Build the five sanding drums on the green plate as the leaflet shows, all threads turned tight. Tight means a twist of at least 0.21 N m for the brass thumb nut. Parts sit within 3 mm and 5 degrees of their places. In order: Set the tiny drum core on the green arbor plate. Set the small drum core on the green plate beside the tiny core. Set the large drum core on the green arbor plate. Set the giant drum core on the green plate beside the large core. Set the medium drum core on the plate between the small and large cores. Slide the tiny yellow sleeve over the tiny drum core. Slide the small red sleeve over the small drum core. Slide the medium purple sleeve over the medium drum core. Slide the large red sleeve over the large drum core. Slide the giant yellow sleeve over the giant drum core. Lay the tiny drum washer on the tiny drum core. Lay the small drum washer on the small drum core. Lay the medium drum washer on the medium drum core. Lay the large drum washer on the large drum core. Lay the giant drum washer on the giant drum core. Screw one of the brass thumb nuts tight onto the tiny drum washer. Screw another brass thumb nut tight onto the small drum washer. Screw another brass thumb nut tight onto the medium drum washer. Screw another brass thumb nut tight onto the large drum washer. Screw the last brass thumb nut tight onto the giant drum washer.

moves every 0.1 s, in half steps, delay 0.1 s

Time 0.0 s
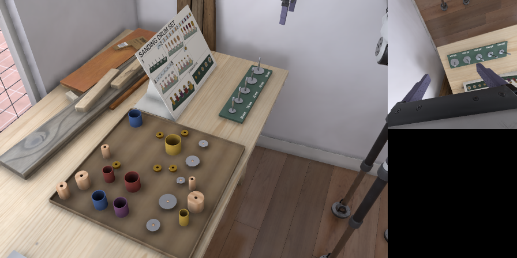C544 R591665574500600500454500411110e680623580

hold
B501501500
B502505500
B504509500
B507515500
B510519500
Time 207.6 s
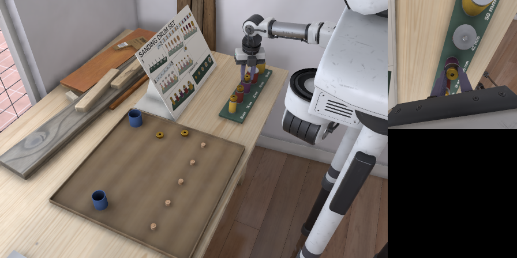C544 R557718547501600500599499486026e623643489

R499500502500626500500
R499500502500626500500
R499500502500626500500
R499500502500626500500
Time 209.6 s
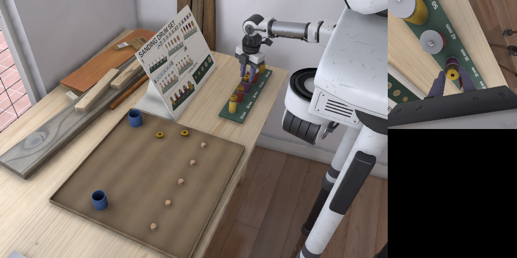C544 R557718547501600499582499443034e623642489

R500500500502372501500
R500500500502374501500e503514500
R500500500500374500500
R500500500500374500500
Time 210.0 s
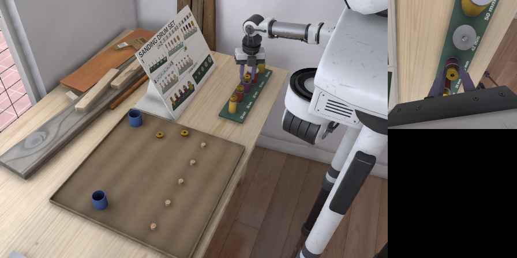C544 R556718547501600500596499528034e623644489

R500500500500374500500
R500500500500374500500
R500500500500372500500
R500500500500372500500
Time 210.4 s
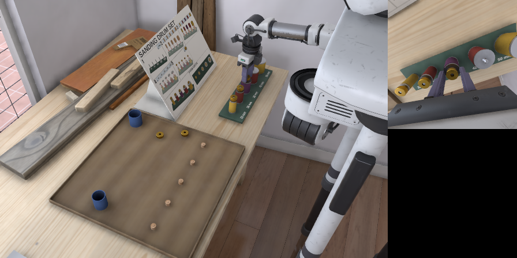C544 R557718547501600500539500592034e624645489

R500502500500374500500
R500500500500374500500
R500500500500374500500
R500500500500374500500
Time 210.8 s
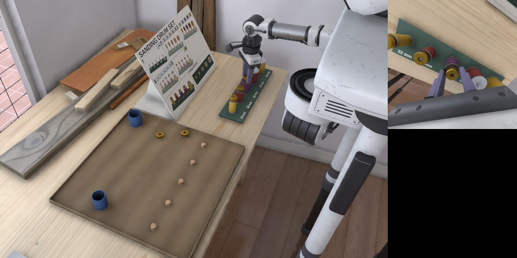C544 R557718547501600500463500593034e624646489

R500500500500374500500
R500500500500372500500
R500500500500372500500
R500500500500374500500e504514498
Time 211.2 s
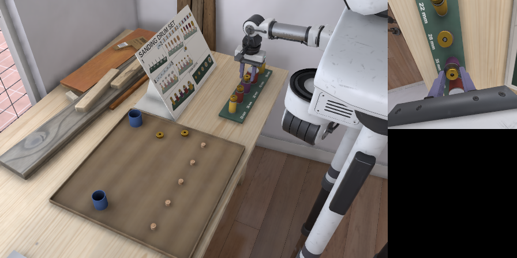C544 R557718547500600500402500520034e624647489

R500500500500374500500
R500500500500382500483
R500502500500422500500
R500500500500468500500
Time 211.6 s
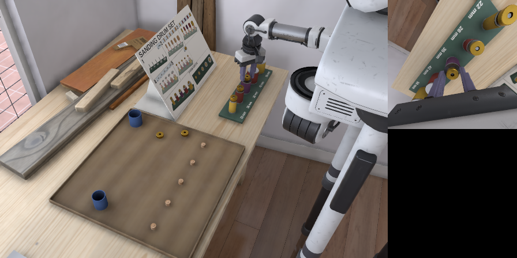C544 R557718547500600500420500440034e624648489

hold
hold
hold
hold
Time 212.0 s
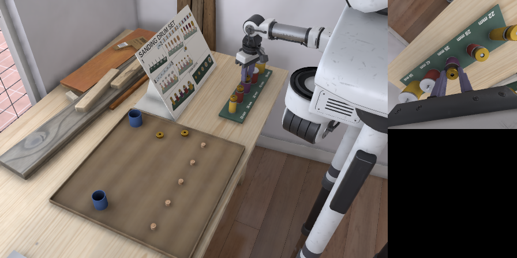C544 R556718547500600500424500436027e624648489

hold
R500500500500548500500
R500500500500598500500
R500500500500624500500
R500500500500626500500
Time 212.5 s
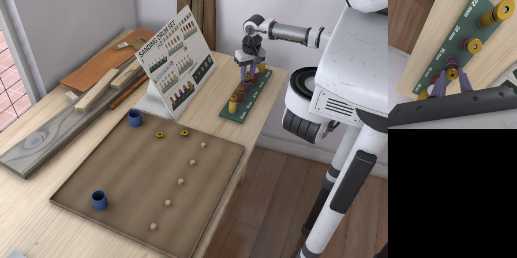C544 R557718547500600500401500484027e624647489

R500500500500628500500
R500500500500628500500
R500500500500626500500e500500500
R499500502500626500500
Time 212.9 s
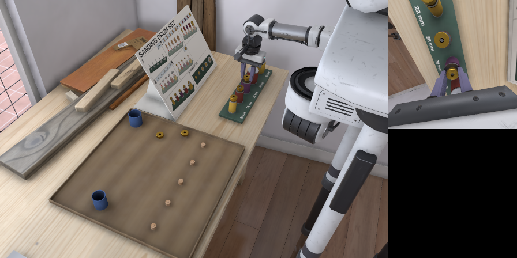C544 R557718547500600500418500558027e624646489

R499500502500626500500
R499500502500626500500
R499500502500628500500
R499500502500628500500e500502500
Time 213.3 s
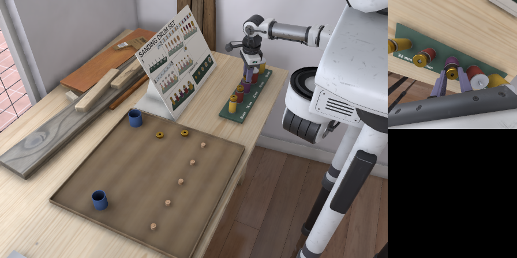C544 R557719547501600500504500600027e624646489

R499500502500626500500
R499500502500626500500
R499500502500628500500
R499500502500628500500
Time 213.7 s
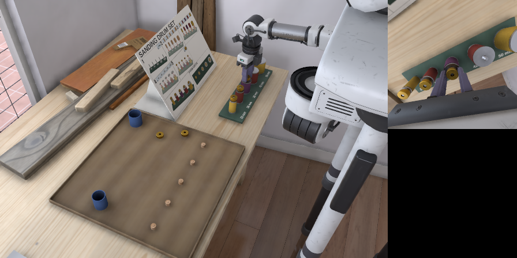C544 R557719547501600500580499560027e624645489

R499500502500626500500
R499500502502626501500
R499500502502626501500e500500500
R499500502500628500500
